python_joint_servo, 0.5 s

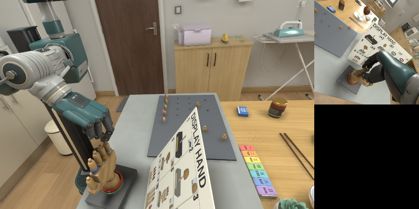R joints 91 117 -74 115 88 -70 13, 334 -516 216, -1 -1 -100, 97 -23 -1, 8, tips 15 34 124, 24 58 126, 6 55 125, -10 43 57, -21 41 52. Torso joints 645. Base. Camera 498 -838 513, -1 83 -55, 100 -5 -9
arm.servo_j([1.592, 2.039, -1.300, 2.015, 1.538, -1.218, 0.223])
arm.gripper.move(0.008)
arm.move_thumb(0.015, 0.034, 0.124)
arm.move_index(0.024, 0.058, 0.126)
arm.move_middle(0.006, 0.055, 0.125)
arm.move_ring(-0.010, 0.043, 0.057)
arm.move_little(-0.021, 0.041, 0.052)
torso.move(0.645)
base.move(0.000, 0.000, 0.000)

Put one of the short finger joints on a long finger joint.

arm.servo_j([1.592, 2.034, -1.316, 1.989, 1.573, -1.211, 0.210])
arm.gripper.move(0.000)
arm.move_thumb(0.017, 0.042, 0.122)
arm.move_index(0.022, 0.052, 0.124)
arm.move_middle(0.006, 0.054, 0.125)
arm.move_little(-0.021, 0.041, 0.051)
